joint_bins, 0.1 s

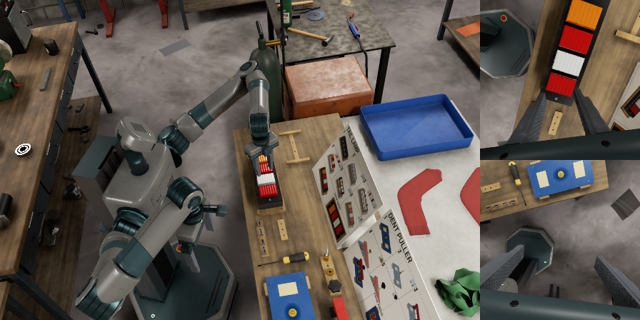R joints 148 48 -101 100 -44 115 -122, 416 -298 447, 0 0 -100, 0 -100 0, 128. L joints 117 49 -93 124 114 -94 -146, 461 224 198, 1 -1 -100, 67 74 0, 50. Torso joints 628. Base. Camera 805 -856 1541, -25 62 -75, 96 26 -11

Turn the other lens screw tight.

128 128 128 128 128 128 128 255 128 128 128 128 128 128 128 100 128 128 128 128
